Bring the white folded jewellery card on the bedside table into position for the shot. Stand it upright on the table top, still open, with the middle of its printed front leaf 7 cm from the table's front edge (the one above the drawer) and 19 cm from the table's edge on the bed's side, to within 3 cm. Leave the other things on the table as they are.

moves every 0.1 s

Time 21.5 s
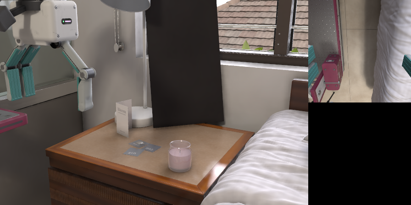C516 R459532377500600500586500450120e406422427

R499499500500500500496
R500499506501498500500
R502500517503494500493
R504502528505491500500
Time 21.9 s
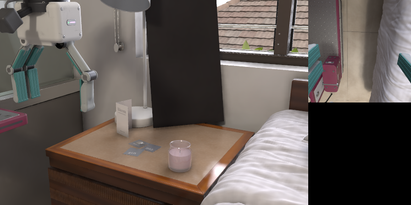C516 R460532382499600503589502455110e405422428

R505504537506489500494
R506504544506488500500
R506504548506488501493
R506505548506488501500
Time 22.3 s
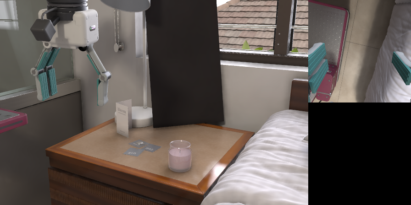C516 R463535402497599511596506472097e405421432

R507505549507488500493
R507505550507488500500
R506506549506488500493
R507506549506488500500
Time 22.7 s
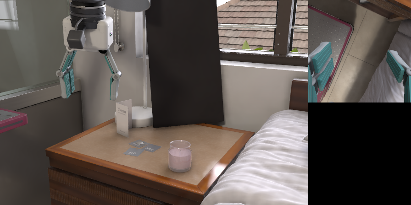C516 R465537421494598519599508489082e407420435

R507506548507488501493
R507507549507488501500
R506507549507488500493
R506507549507488500500
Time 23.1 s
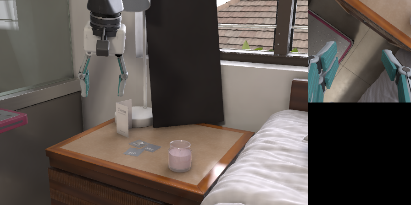C516 R469542446488596527599509511068e412422437

R507507549507488500493e517507499
R507508548507489500500e519509498
R506508547506489500494
R506509548506488500500
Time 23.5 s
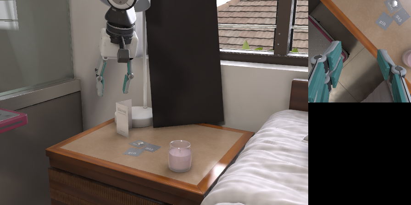C516 R472546468482593533595508529054e421425438

R507509548507488500493
R507510548507488500500
R506511548507488500497
R506512547507488500500
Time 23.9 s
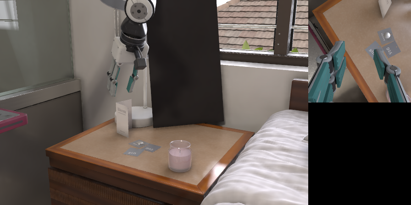C516 R475551489474589538588505548044e433432441

R506513546506489500500
R506514546506489500500
R506516546507488500500
R505517541505491500500
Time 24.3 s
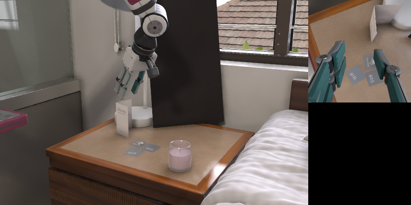C516 R478559510466585540578501563044e447443446

R504517535
R504514527
R503512518
R501507509
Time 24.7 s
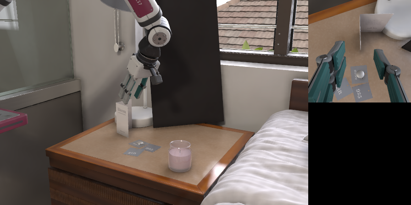C516 R479566521465585540577501564044e454451453

R500501503
hold
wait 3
R499497499
R499496499
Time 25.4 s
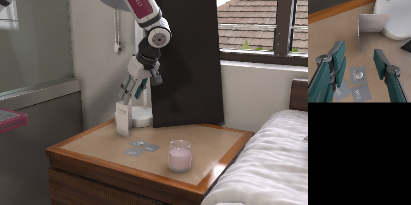C516 R479566521466585541577501564044e455451453

hold
hold
hold
R493505505
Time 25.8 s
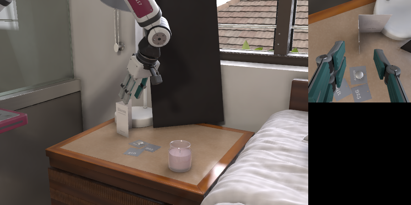C516 R479566521466585541577500563044e454451453

R487513511500499499495
R485519514
R486522513500499500488
R489522511
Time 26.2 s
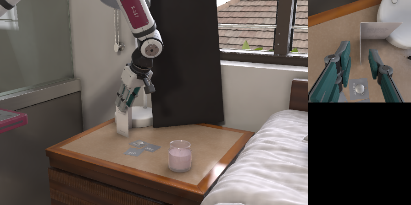C516 R474574527466585540576500565028e458455457

R491519508500500499494
R494514506
R495509504
R497503502
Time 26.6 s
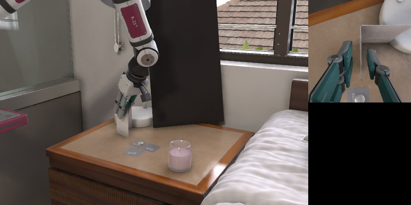C516 R471581530466585540576500565022e460460460

R499500500
hold
R499498499501500500478
hold
R500498500500500500500
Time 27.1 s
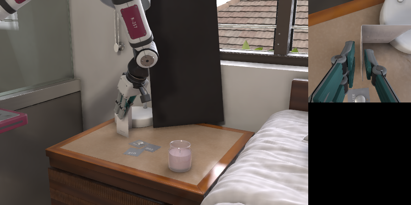C516 R471582530466585541576499565005e461460459

R500498500
hold
R499493499
R499488500
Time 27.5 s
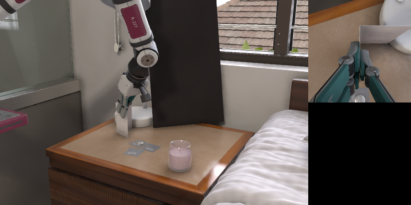C516 R471581530466585541576500565000e460460459

R499482500
R499479500
R499485499
hold
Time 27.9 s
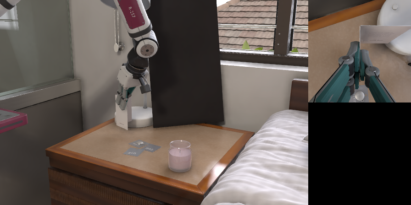C516 R471574530466585540576499565000e457455459

hold
hold
hold
R504497490500501500500
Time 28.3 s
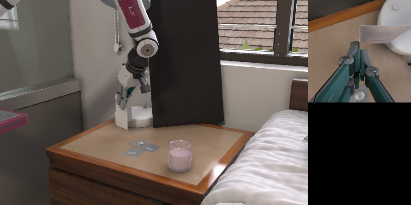C516 R471574529466585541576500565000e457455458

R508496480500503500500
R511496470500504500500
R513496465500504500500
R516495460500503500500
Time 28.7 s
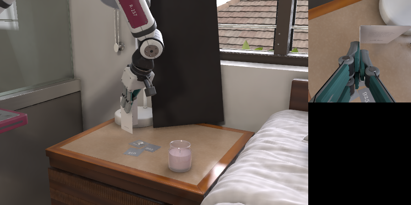C516 R477573516469585543580499560000e456454450

R517495457500503500500
R518495454500504500500
R517496456500504500500
R517497456500504500500
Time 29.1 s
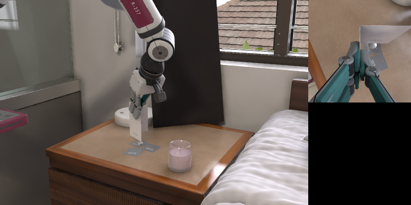C516 R484572499471585544583499556000e454453438

R517498456500504500500
R517501456500504500500e498504482
R517504457500504500500e500507483
R514509465e503512484
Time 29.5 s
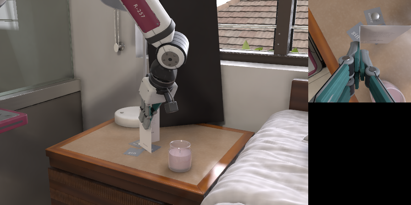C516 R493574477474585546587500550000e453456429

R510513472e506515487
R505515484e507514492
R502514493e506511496
R500510498e504508499
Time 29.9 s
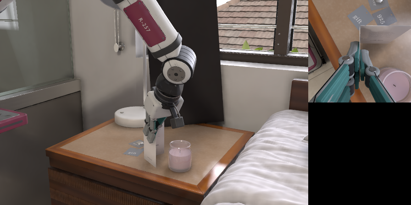C516 R495581471473585546586500550000e456462424

R499505500e502504500
R499501500e501501500
Re501500500
hold
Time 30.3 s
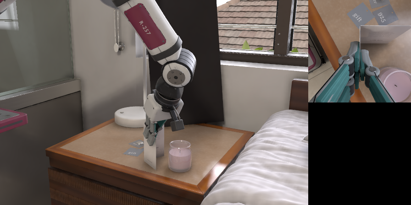C516 R495582471474585546587500550000e457463424

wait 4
R499498501
hold
hold
hold
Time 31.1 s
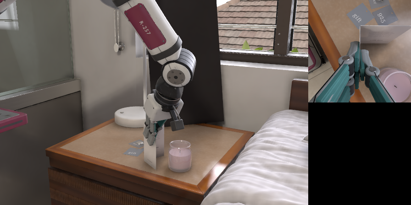C516 R495582472474585546586500550000e457463425

R499498499500500500524
hold
R499498500
hold
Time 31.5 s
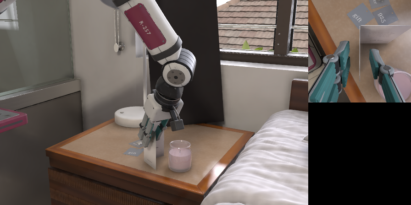C516 R495582472474585546587500550030e457463425

hold
hold
R499493500
R499483500
R499471499500500500506
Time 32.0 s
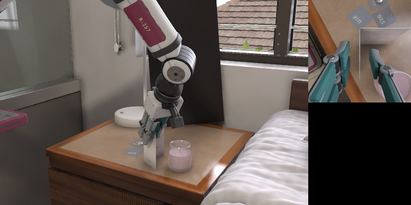C516 R495579472474585546587500550030e456461425

R499462499
R497457497500500500507
R494453493
R490456485500500500504
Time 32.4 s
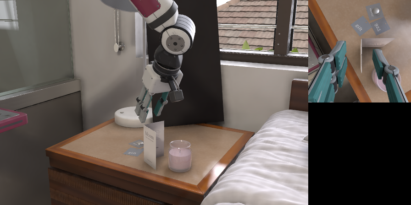C516 R494561470474585546587500550040e447449426

R485464476
R481474471
R482484472
R487492480
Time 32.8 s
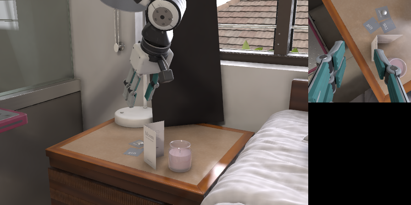C516 R487550459474585546587499550044e436440423

R494497491
hold
hold
hold
hold
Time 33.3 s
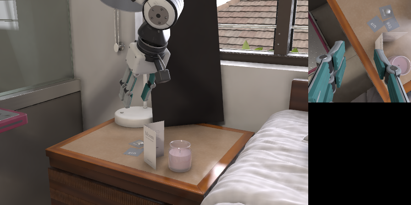C516 R486549457474585546587500550044e435440422

R500498499
hold
hold
hold
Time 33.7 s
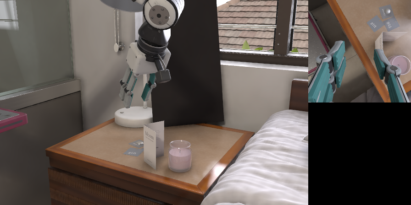C516 R486549456474585546587500550044e436440422

hold
hold
hold
hold
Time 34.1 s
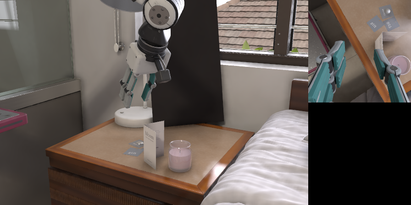C516 R486549456474585546587500550044e436440422

hold
hold
hold
hold
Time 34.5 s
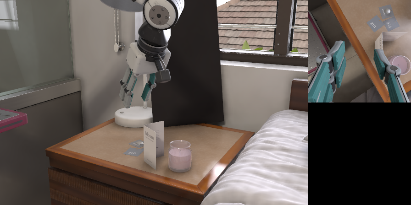C516 R486549456474585546587500550044e436440422

done
